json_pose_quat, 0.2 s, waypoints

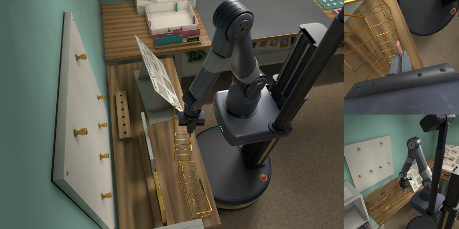R 320 69 136, 0 0 -100, -98 19 0, 6. Base. Camera 525 662 1136, -12 -57 -81, -98 20 0
{"arm": {"position": [0.320, 0.069, 0.136], "rotation": [0.000, 0.637, -0.770, -0.001], "gripper": 0.006}, "base": [0.000, 0.000, 0.000]}

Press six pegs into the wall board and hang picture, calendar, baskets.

{"arm": {"position": [0.334, 0.054, 0.183], "rotation": [-0.002, 0.667, -0.745, 0.002], "gripper": 0.000}}
